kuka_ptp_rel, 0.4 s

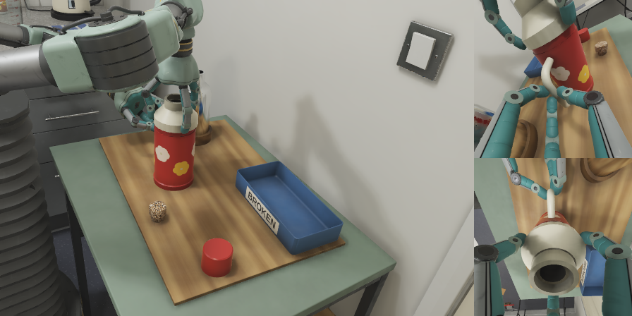R joints 116 48 -108 102 -107 108 -126, 486 -277 187, 0 0 -100, 78 -62 0, 92, tips 0 -54 146, 49 26 146, -45 27 147. L joints 66 20 -85 105 42 -25 129, 498 -174 107, 30 -91 -28, -95 -31 0, 11, tips 0 15 146, 14 -7 145, -7 -6 144. Torso joints 309. Base. Camera 83 -1006 622, 53 65 -54, 81 -57 11

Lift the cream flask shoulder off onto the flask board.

R: PTP_REL {A1 0.01, A2 -0.07, A3 0.14, A4 -0.14, A5 0.12, A6 0.10, A7 -0.28}
R: GRIP(77.1)
L: PTP_REL {A1 -0.02, A2 0.01, A3 0.03, A4 0.05, A5 -0.02, A6 -0.05, A7 0.02}
L: GRIP(8.9)
